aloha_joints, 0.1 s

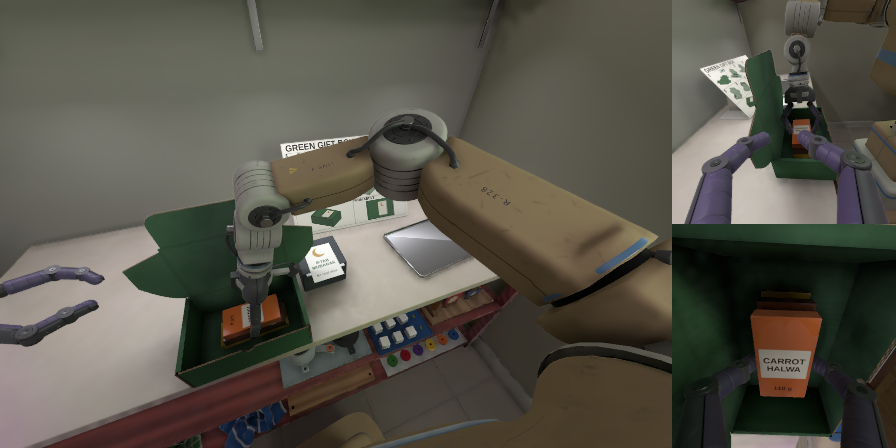R joints 102 -2 -107 81 -59 13 1, 405 19 860, 2 26 -97, -100 8 0, 56, tips 0 -36 146, 0 36 146. L joints 72 61 -62 88 -52 51 134, 438 216 1026, 6 -96 -28, -99 -3 -10, 31, tips 0 24 145, 0 -23 146. Torso joints 445. Base. Head -26 40. Camera 104 -35 1323, 69 -34 -64, -44 -90 0
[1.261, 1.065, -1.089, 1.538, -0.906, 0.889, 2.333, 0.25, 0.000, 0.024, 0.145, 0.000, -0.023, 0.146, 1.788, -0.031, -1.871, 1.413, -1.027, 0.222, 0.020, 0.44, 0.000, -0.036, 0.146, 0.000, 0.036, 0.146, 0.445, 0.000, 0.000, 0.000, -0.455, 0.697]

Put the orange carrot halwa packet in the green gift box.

[1.169, 0.990, -0.979, 1.486, -0.796, 0.902, 2.454, 0.02, 0.000, 0.016, 0.143, 0.000, -0.010, 0.141, 1.784, -0.033, -1.885, 1.414, -1.013, 0.218, 0.023, 0.33, 0.000, -0.025, 0.144, 0.000, 0.019, 0.143, 0.444, 0.000, 0.000, 0.000, -0.454, 0.697]
